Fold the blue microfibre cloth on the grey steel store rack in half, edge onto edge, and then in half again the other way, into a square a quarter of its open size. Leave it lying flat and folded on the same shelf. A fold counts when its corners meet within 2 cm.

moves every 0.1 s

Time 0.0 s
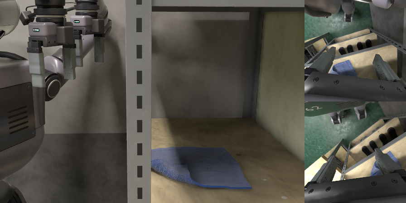C514 R444538443500600500542500591094e408495381 L455534494500600500543500590094e452509560

hold
R500502500 L500502500
R500508500e500508500 L500508500e500508500
R500515500e500516500 L500515500e500516500
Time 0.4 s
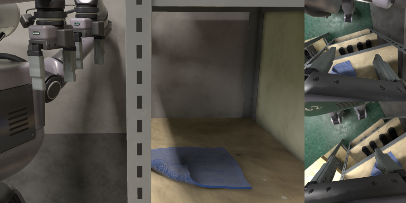C514 R444541443500600500542500591094e408496381 L454537494500600500543500590094e452510560

R500521500e500521500 L500521500e500521500
R500525500e501522499 L500525500e501523501
R500525500e501522499 L500525500e501523501
R500523500e501521499 L500523500e500521501
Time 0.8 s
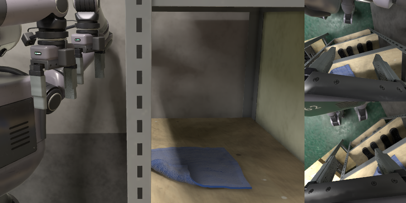C514 R444551443500600500542500591094e409506381 L455547494500600500543500590094e452520561

R500519500e500520500 L500519500e500519500
R500519500e500520500 L500519500e500520500
R500519500e499520501 L500519500e500520500
R500521500e500520500 L500520500e500521500
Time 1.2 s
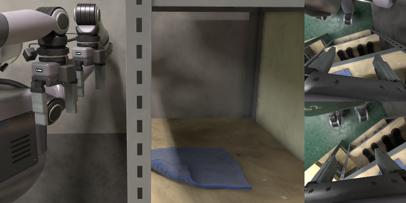C514 R444560443500600500542500591094e409515381 L455556494500600500543500590094e452529561

R500520500e500520500 L500520500e500520500
R500519500e500520500 L500520500e500520500
R500516500e499519501 L500516500e499518499
R500509500e498514502 L500509500e498513498
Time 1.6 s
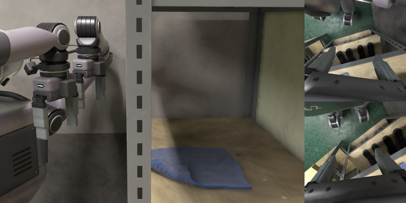C514 R444568443500600500542500591094e408523381 L455564494500600500543500590094e452538561

hold
hold
hold
hold
R500501500
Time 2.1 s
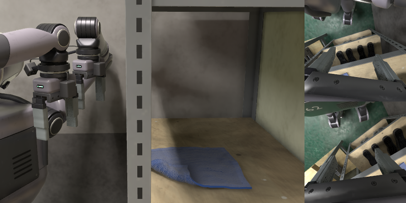C514 R444568443500600500542500591094e408525381 L455564494500600500543500590094e452539560

L501501499500493500491
L503501498500480501500e508503496
L504500497501470501483e514506494
L504500497501466501500e511504494
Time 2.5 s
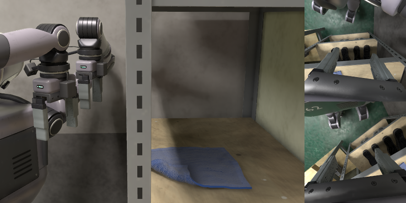C514 R444568443500600500542500591094e408525381 L456564494499600501518499598077e455540559

L504500497501466501492
L504500497501466501500e503500498
L504501497500466501493
L503501497500466501500
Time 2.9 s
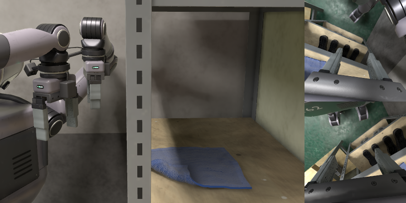C514 R444568443500600500542500591094e408525381 L457564492497600501467498594062e456540557

L503500497501466501492
L504500497501466501500e502499498
L504500497501466501492e501499499
L504501498501466501500e500499499
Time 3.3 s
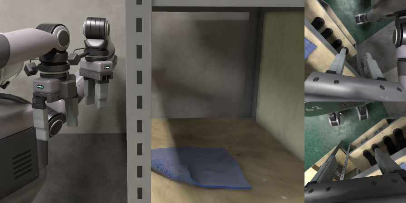C514 R444568443500600500542500591094e408525381 L459564491495600500424496565046e456539557

L503500497501466501492e502501499
L504500497500466501500
L508502494500467501494
L515504488501468501500
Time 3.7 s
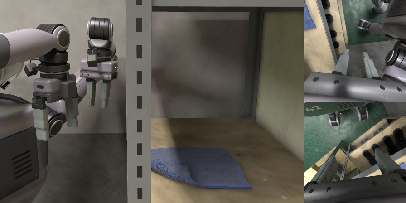C514 R444568443500600500542500591094e408525381 L461564489494600498402495520032e456539556

L526508479501471501500e504488485
L538513470501476500500e509487476
L545515465500480500500e515488468
L549516463500481500500e518491463
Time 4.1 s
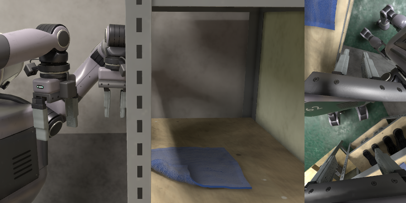C514 R444568443500600500542500591094e408525381 L476569477494600497402494481032e460534546

L549517462500480500500e519493460
L548517462500480500500e519497457
L549517462500480500500e519501454
L549517463500480500500e518505451
